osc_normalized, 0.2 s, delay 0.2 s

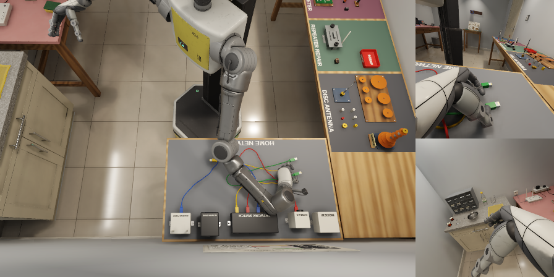R 492 -337 435, 65 42 -63, 48 -87 -8, 104, tips 9 -10 133, 25 112 135, 7 113 135, -11 113 131. L 107 708 24, -59 32 -74, 48 88 0, 15, tips 16 -29 122, 18 -73 123, 6 -47 80, -11 -44 71. Base. Camera 614 567 1277, -25 -22 -94, -71 71 2

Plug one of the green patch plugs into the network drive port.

[0.000, 0.000, 0.000, 0.000, 0.000, 0.000, -1.00, 0.000, 0.000, 0.000, 0.000, 0.000, 0.000, 0.000, 0.000, 0.000, 0.000, 0.000, 0.000, -0.004, 0.010, -0.023, 0.000, 0.000, 0.000, 0.88, 0.002, -0.011, 0.000, 0.002, 0.007, 0.001, 0.000, 0.000, 0.000, 0.000, 0.000, 0.000, 0.000, 0.000, 0.000]
